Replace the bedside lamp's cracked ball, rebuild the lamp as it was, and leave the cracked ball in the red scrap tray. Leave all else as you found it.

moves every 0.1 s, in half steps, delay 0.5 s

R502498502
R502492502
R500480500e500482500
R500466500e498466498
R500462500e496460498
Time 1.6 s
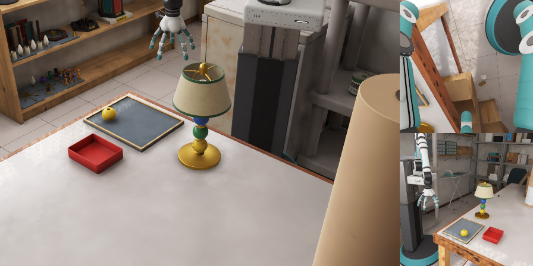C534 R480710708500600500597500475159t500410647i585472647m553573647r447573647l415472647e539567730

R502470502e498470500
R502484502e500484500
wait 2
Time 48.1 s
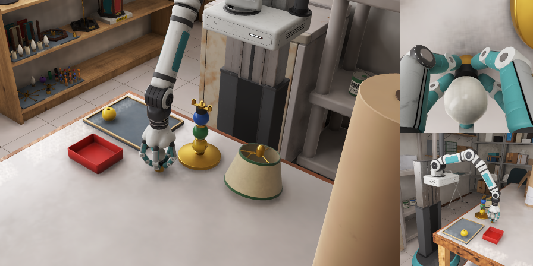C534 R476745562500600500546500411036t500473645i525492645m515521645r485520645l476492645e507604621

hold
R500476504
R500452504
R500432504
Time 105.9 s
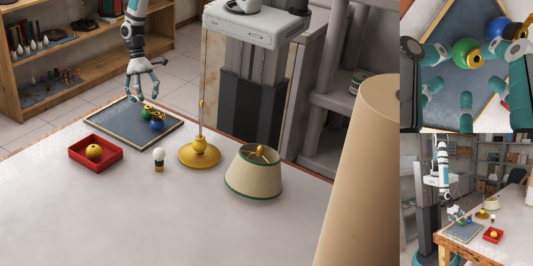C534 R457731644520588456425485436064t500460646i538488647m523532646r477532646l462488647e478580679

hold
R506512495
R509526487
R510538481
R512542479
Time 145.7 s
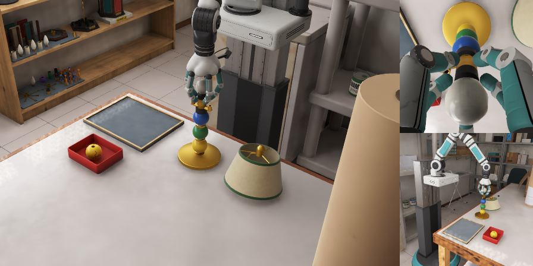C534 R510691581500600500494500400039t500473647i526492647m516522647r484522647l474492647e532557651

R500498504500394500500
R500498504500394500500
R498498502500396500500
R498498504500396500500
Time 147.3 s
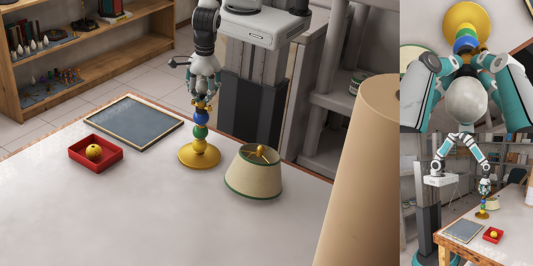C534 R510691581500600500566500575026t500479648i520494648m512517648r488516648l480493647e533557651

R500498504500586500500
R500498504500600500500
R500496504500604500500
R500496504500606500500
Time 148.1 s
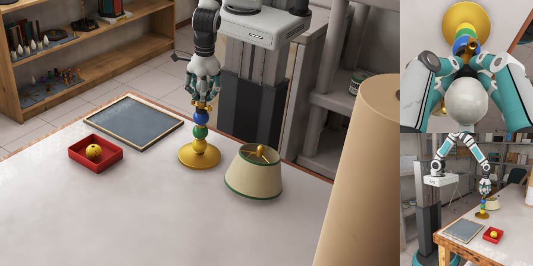C534 R510691581500600500599500512023t500480647i519494647m511516646r489515647l481494646e533557651

R500496504500604500500
R500496504500606500500
R500498504500606500500
R500498504498606500500t500522487i471510480m485475481l527508482
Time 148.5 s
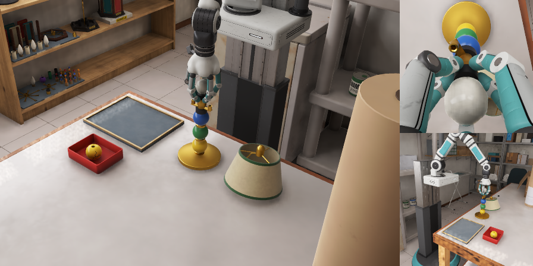C534 R510691581500600500577500436023t500480647i519494647m511516646r489515647l481494646e533557651

R500498504498606500500
R500498504500606498500
R500496504500606498500
R500498504500606500500
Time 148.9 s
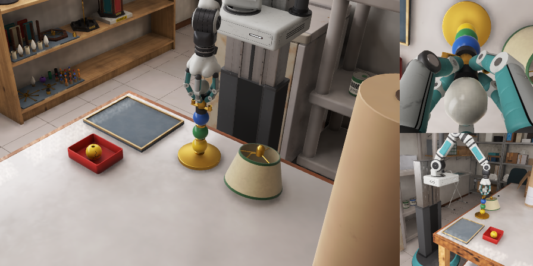C534 R510691581500600500508500400023t500480647i519494647m511516646r489515647l481494646e533557650

R500498504500604500500
R500498504500604500500
R500498504500606500500
R500498504500606500500
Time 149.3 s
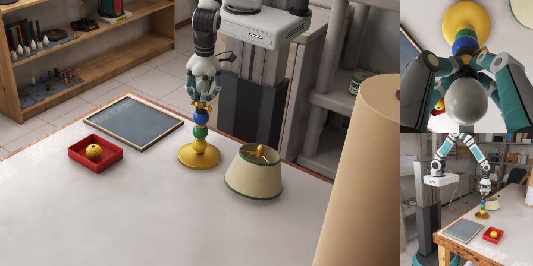C534 R509691581500600500433500425023t500480647i519494647m511516647r489516647l481494646e532557651

R500496504500606500500
R500498504500606500500
R500498504500606500500
R500498504500606500500
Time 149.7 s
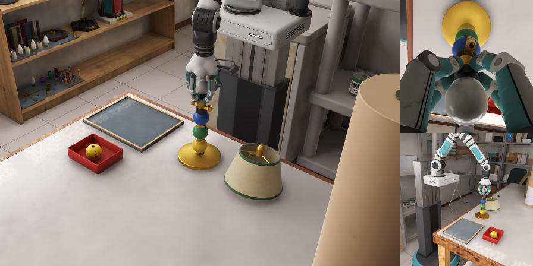C534 R509691581500600500400500496023t500480647i519494647m511516647r489516647l481494646e532557650

R500498504500606500500
R500498504500592500500
R500498504500572500500
R500498504500546500500t500512494i484506491m491486492r509487491l515504492
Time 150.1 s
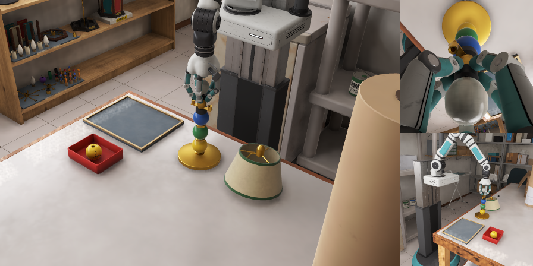C534 R510691581500600500428500569023t500480647i519494647m511516647r489516647l482494646e532557650

R500498504500520500500t500501500i499500500m500499500r501500500l501500500
Rt500499500i501500500m500501500r500501500l499500500
hold
Rt500500499i500500499m500500499r500500499l500500499
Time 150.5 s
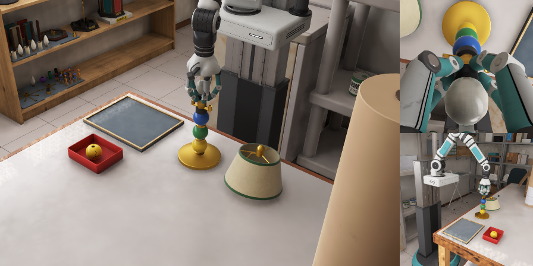C534 R510691581500600500492500600023t500480647i519494647m511516647r489516647l482494646e532557650

Rt500500499i500500499m500500499r499500499l499500499
Rt500496499i504499499m503504499r497504499l496499499
Rt500494499i506498499m504505499r495506499l493498499
Ri504499499m503504500r497504500l495498500
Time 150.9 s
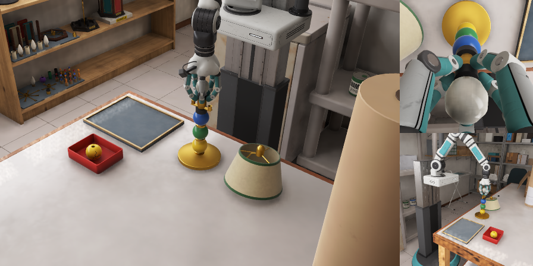C534 R510691581500600500507500600028t500478648i522493648m513517647r488517647l480493647e532557651

Rt500498500i502500500l498499501
R498496502498488500500t500501500
R498496502498466500500
R500498504500440500500i499500500
R500498504500416500500
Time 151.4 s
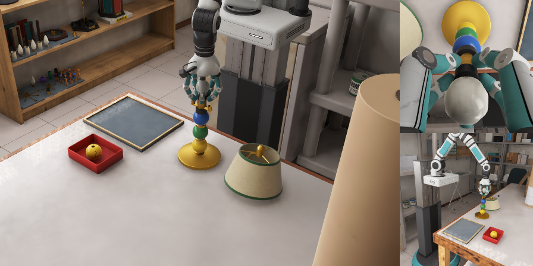C534 R510691582500600500507500600037t500473646i525492646m515521646r485521646l475492645e532557650

R500498502500402500500
R498498502500398500500
R498498504500398500500
R498498504500398500500
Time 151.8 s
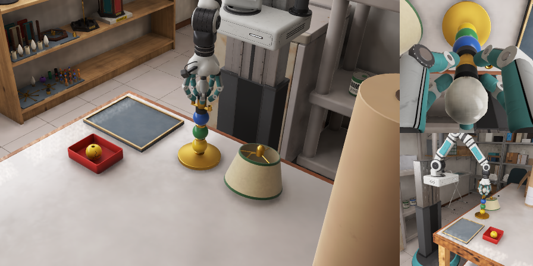C534 R510691581500600500489500599039t500473646i526492646m516522646r484522646l474492646e532557651

R500498502500396500500
R500498502500396500500
R500498504500398500500
R500498504500398500500
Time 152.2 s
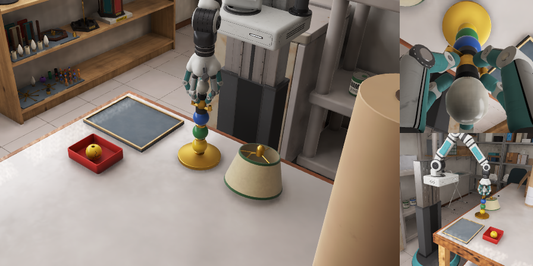C534 R510691581500600500425500566039t500473646i526492646m516522646r484522646l474492646e532557651

R498498502500398498500
R498498502500398498500
R498498504500398500500
R500498504500396500500
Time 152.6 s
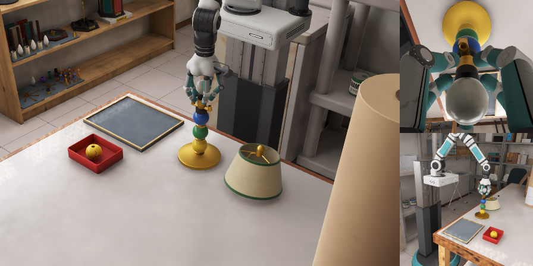C534 R510691581500600500400500493039t500473646i526492646m516522646r484522646l474492646e533557651

R500498502500396500500
R500498502498398500500
R500498504498398500500
R498498504500398500500
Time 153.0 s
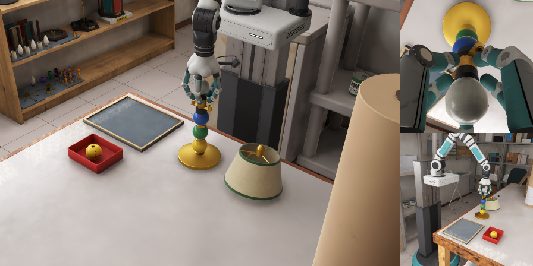C534 R510691581500600500434500425039t500473646i526492646m516522646r484522646l474492646e532557651

R498498504500398500500
R500498502500398500500
R500498502500398500500
R500498504500396500500
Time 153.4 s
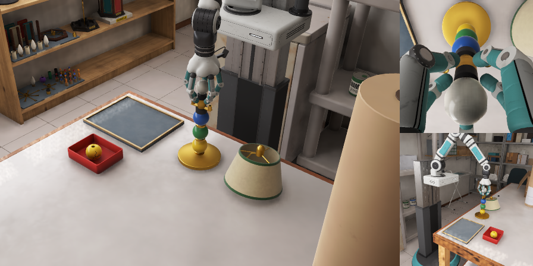C534 R510691581500600500506500400039t500473646i526492646m516522646r484522646l474492646e533557651

R498498504500396500500
R498498504500398500500
R500498502500398500500
R500498502498398500500
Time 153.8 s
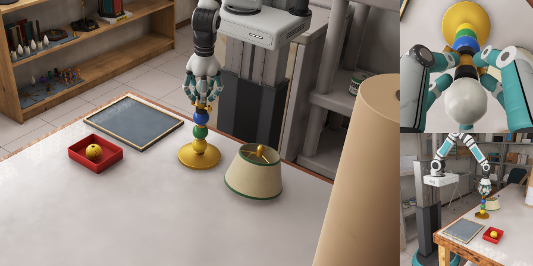C534 R510691581500600500575500434039t500473646i526492646m516522646r484522646l474492646e532557651

R500498504498398500500
R498498504500404500500t500501500i498501500m499499500r501498500l502501500
R498498504500422500500t500505500i495502500m497496500r503496500l505502500
R500498502500446500500t500508500i492503500m495493500r505493500l508503500
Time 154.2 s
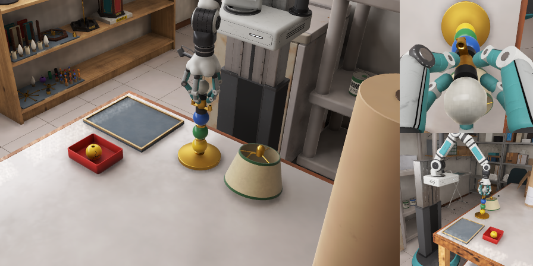C534 R510691582500600500600500506039t500473646i526492646m516522646r484522646l474492646e532557650

R500498502500472500500t500510500i490503500m494491500r506492500l510503500
Rt500502499i495501498m497496498r503496498l505501498
Rt500508494i486503491m492489491r508489491l513504491
Rt500516489i477506483m487481484r514481484l523507483
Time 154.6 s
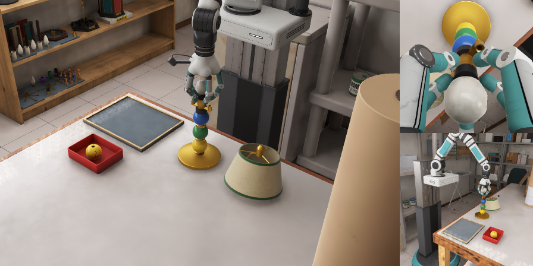C534 R510691581500600500570500572037t500474646i525492646m516522646r485521646l475492647e532557651

Rt500519488i474508482m485479483r515479483l526509482
Rt500515492i479506487m489484488r512484488l520507487
R500494504t500512494i483505490m491487491r510487491l517505490
hold
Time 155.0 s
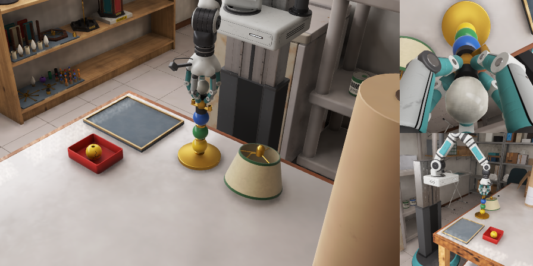C534 R510691581500600500555500583026t500478647i520494647m512517647r488517647l480493647e532557650

Rt500514492i480505488m490485489r511485489l519506488
Rt500513493i481505489m490486490r510486490l518506489
Rt500515491i479506487m489484488r512484488l520507487
Rt500518489i475507483m487481485r514481485l524508484
Rm486480485
Rr514481484
R500494504500516500500
R500494504500540500500
R500494504500566500500
R500494504500588500500m486481485r513480485l525506484
R500494504500598500500
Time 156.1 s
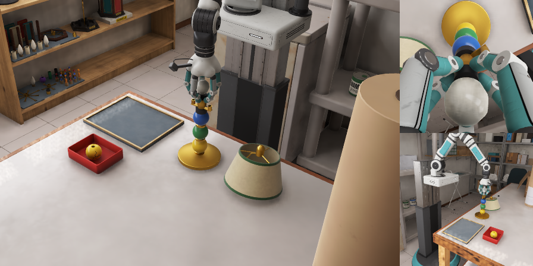C534 R510692581500600500556500583024t500480645i519494645m511516645r489515645l481494645e532557650

R500494504500602500500
R500494504500604500500
R500494504500602500500
R500494504500602500500
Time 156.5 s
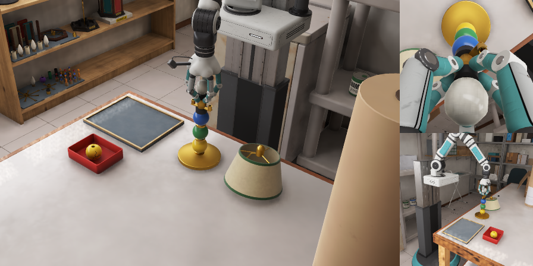C534 R510692581500600500582500557024t500480645i519493645m512515645r489516645l481495645e532557650

R500494504500602500500
R500494504500602500500i475508483r512480485l525505483
R501494506500604500500
R501494506500604500500
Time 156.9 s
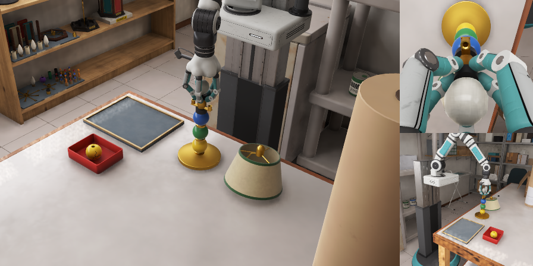C534 R510692581500600500598500483024t500480645i519493645m512515645r489516645l481494645e532557650

R500494504500602500500
R500494504500602500500
R501494506500602500500
R501494506500602500500
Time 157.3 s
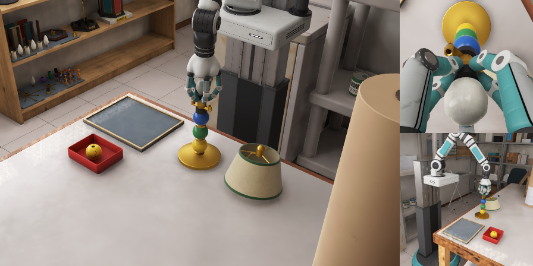C534 R510692581500600500558500418024t500480645i519494645m512515645r489516645l481494645e533557650

R500494504500598500500m486482485l526504484
R500494504500594500500
R502494504498584500500
R502494504498574500500
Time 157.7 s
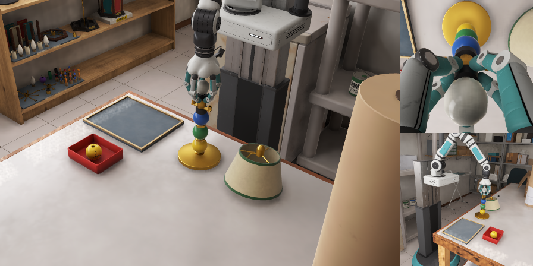C534 R509692581500600500483500401024t500480645i519494645m512515645r489516645l481494645e532557650

R500494504500562500500
R500494504500552500500
R502494504500540500500
R502494504500530500500t500514493i481507488m487486490r508483490l520503489
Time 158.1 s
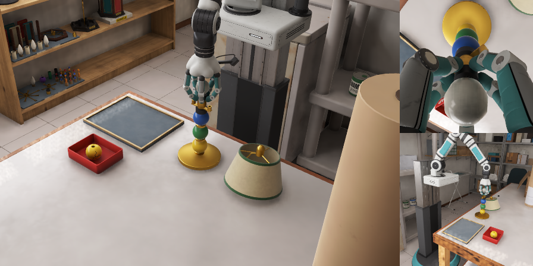C534 R509692581500600500422500437024t500480645i519493645m512515645r489516645l481494645e532557650

R500494504500516500500t500505498i493503497m495495497r502494497l507500497
Rt500499500i500501500m499500500r499500500l500499500
Ri501500500m500501500l500499500
Rt500499499r499499499l500499499
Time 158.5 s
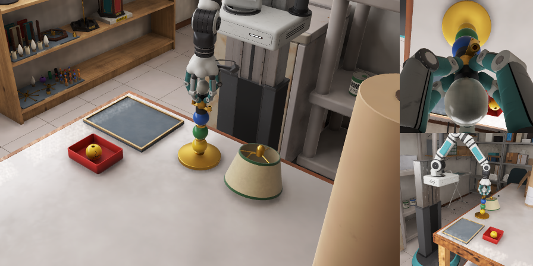C534 R509692581500600500403500476024t500480645i519493645m513515645r490516645l481495645e532557650

R500496502t500499500i500500499m499500499r499499499l500499499
Rt500497500i502500499m500502499r498501499l498499499
Rt500493501i507498500m503506499r495505500l492497500
Rt500489501i511497501m506511500r491510500l488496501
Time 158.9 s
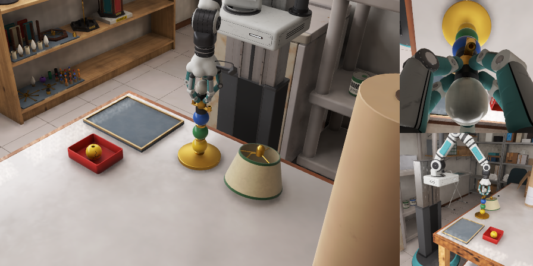C534 R510691581500600500401500486027t500479646i520492646m515516646r490519646l480495646e533557650

Rt500490501i511497501m506510501r492509501l489496501
R498498504l493497501
Rr498502501
Rt500498500
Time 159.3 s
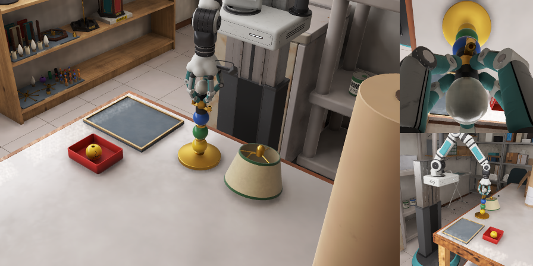C534 R510691581500600501401500486034t500475645i523492645m515519645r487521645l477493645e533557650

Rt500499500
hold
hold
hold
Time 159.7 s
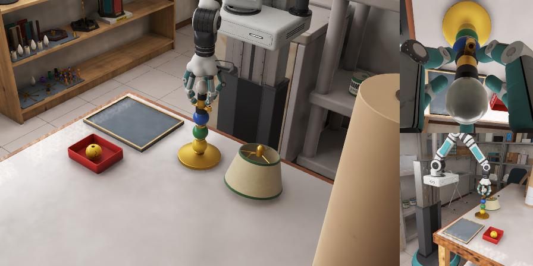C534 R510691581500600501401500486056t500464646i534489646m521528646r479529647l466489646e533557650

hold
R500500504
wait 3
R498476502
R498450502
R500430504
R500422504t500501500i499501500r501499500l501500500
R500430502500496500500t500505500i496502500m498497500r503496500l504501500
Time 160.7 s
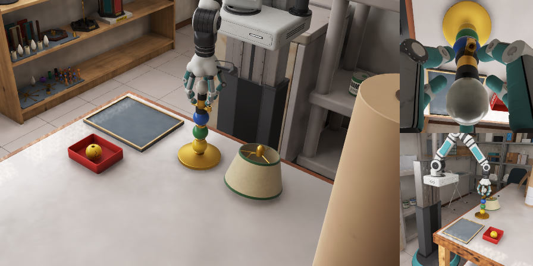C534 R510691581500600501401500486056t500464646i534489646m521528646r479529647l466489646e533557650

R504446500500492500500
R521460490500482502500t500504500i496501500m497497500r502496500l504501500
R538468480498472504500t500501500i499500500m499500500r501499500l501500500
R549482474498466504500t500506498i492503497m495494498r505493497l508503497
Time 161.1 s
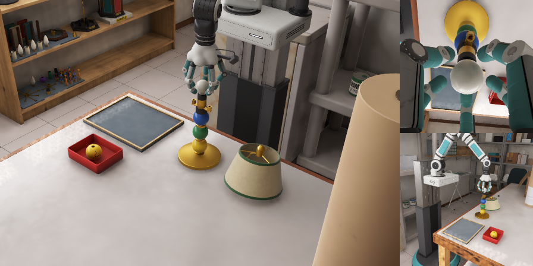C534 R510678581500600500401500486056t500464646i534489646m521528646r479529647l466489646e535552658

R553496472498464504500t500501500i499500500m500500501r501499500l501500500
R553508470498466504500t500502499i498501499m499498499r502498499l502501499
R551514470498466504500t500498501i503499501m501501501r498502501l498499501
R551520472498466504500
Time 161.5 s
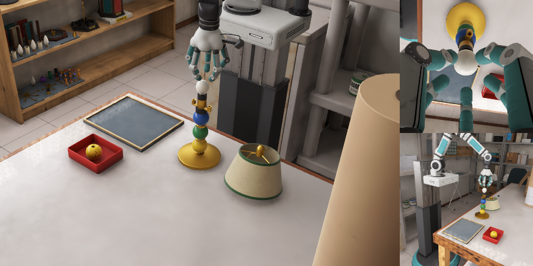C534 R514668579498600500404498473047t500469646i530490646m519526646r482525647l470490646e538551662

R549524474498466504500
R547528475498466504500i501500501l499500501
R545530475498466504500
R543534475498466504500
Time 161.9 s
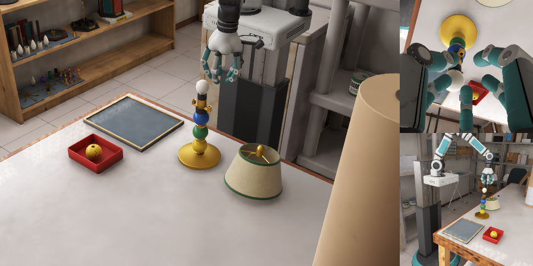C534 R526670571494600498415494448041t500472646i527491645m517524646r484522646l473491645e542552658

R543536475498466504500
R542538477498466502500
R540538479498466502500
R538540480498466504500
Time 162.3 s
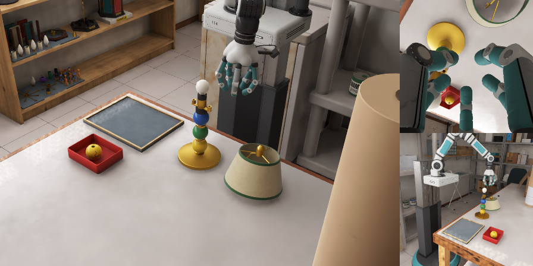C534 R537676565492600496431491428044t500471646i529491646m518524646r483524646l471491647e545555651

R536544480498466504500
R534546480496466504500
R532548480496466504500
R528550483498466504500
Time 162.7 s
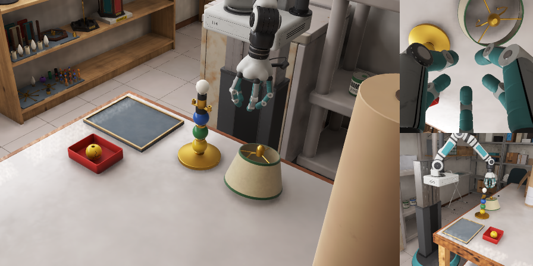C534 R546685559490599493453489413044t500471646i529491647m518524646r482524646l471491647e549560644

R522550485498468504500
R513540490498474502500
R506530495498482502500
R500514500
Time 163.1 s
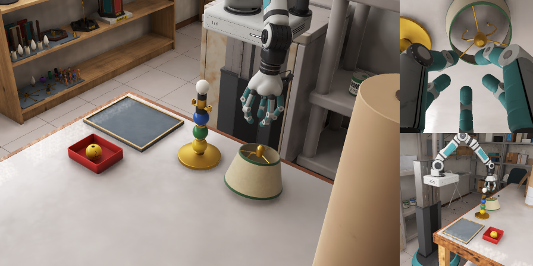C534 R554696553489599489478487403044t500471646i529491647m518524646r482524646l471491647e553566636

R500502502
R500498504500500500500
hold
hold
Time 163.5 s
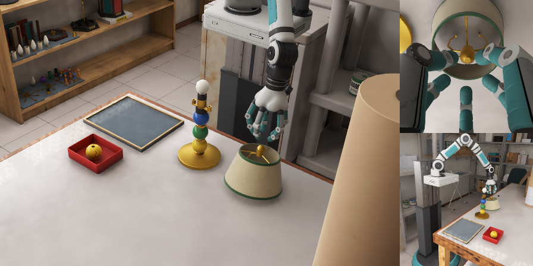C534 R557706550489598486498486401044t500471646i529491647m518524646r482524646l471491647e555571631

R498510500
R496522498
R494534499498500500500
R494540497
R496534498
R496522500t500501500i498500500m499499500r501500500l502501500
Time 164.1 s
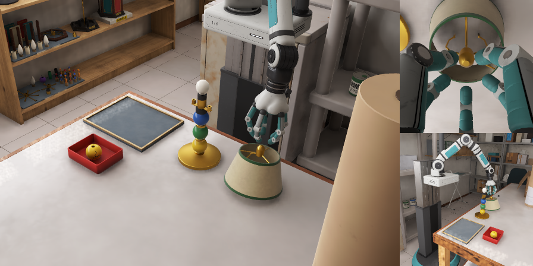C534 R557706550489598486499486401044t500471646i529491647m518524646r482524646l471491647e555572630

R498512500t500505500i495501500m497496500r503497500l505502500
R498506502t500508500i492503500m495493500r505494500l508503500
Rt500510500i490503500m494492500r506492500l510503500
Rt500510500i489504500m493491500r506491500l511503500
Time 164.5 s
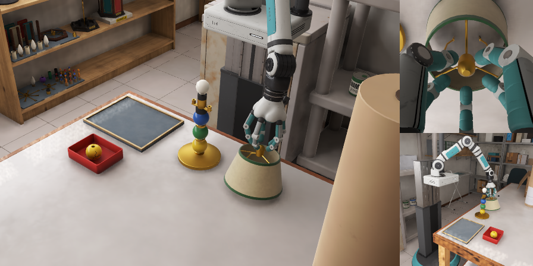C534 R556715549489598486499485401044t500471646i529491647m518524646r482524646l471491647e555577626

Rt500504498i493502497m496495497r503495498l507502497
Rt500514492i480507487m488483487r512483488l520507487
R500496502t500525482i466511472m479471472r521472473l534511472
R500478502t500530477i461513464m476466464r524467464l539513463
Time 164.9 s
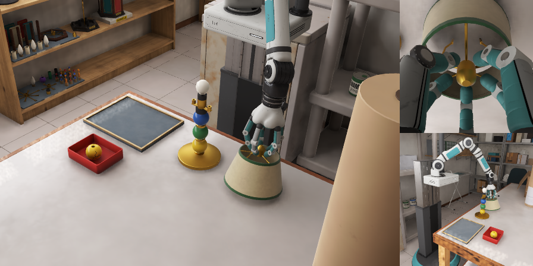C534 R556718548489598485499485401033t500477647i523492647m514520647r486520646l477493647e555579624

R498458502t500529478m476467465r524468465l538513464
R498434504502500498500t500528479i462512466l538512466
R497416506504500498500
R493402507504500498500m475468465
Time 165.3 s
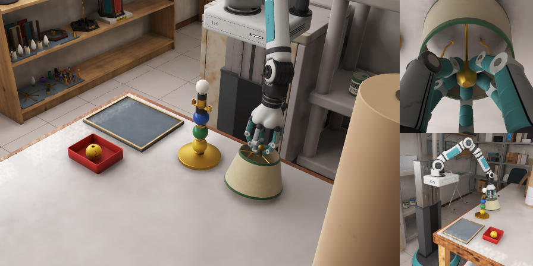C534 R556718549489598486499485401021t500483645i517494646m511515646r489515646l483494646e555579624

R491396509504500498500
R487394512504500498500
R483394514504500496500
R480394516504502496500
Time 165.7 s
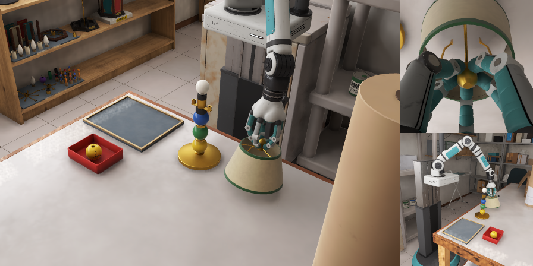C534 R556707548490599486498486401019t500484645i516494645m511514645r490515645l484495645e554572630

R474396519504502498500
R468400524504500498500
R465404528506500497500
R457406533506500497500
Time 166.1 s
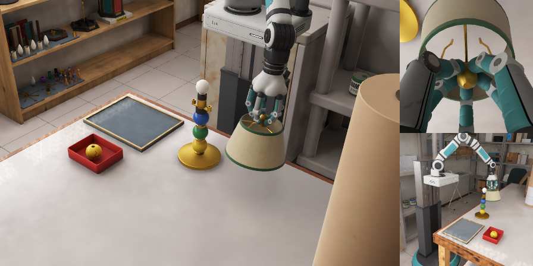C534 R553685550492599489498489401019t500484645i516494645m511514645r490515645l484495645e551561641

R452410536504500498500
R444418543504500498500
R437428547504500498500
R429440552504502498500
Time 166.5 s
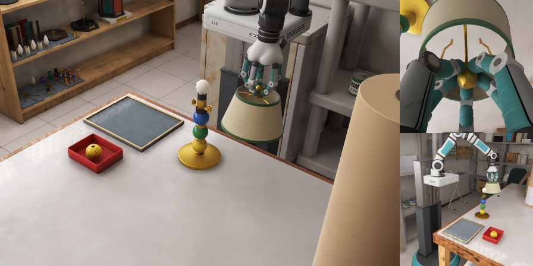C534 R547663555494599492497492400019t500484645i516494645m511514645r490514645l484495645e548554653

R424454557506502497500i462513466m474468465r524468466l537511467
R420472559
R420492559504500498500
R431514552504500498500
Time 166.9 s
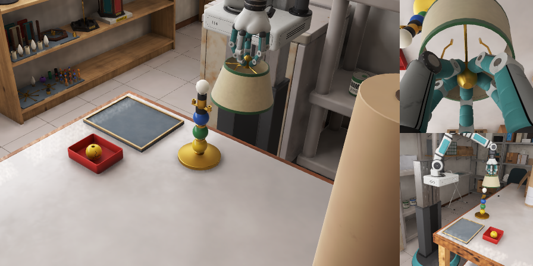C534 R536644563496600495497495400019t500484645i516494645m511514645r490514645l484495645e544549664

R448532540504500500500
R470546523
R489554511502500500500
R496560504
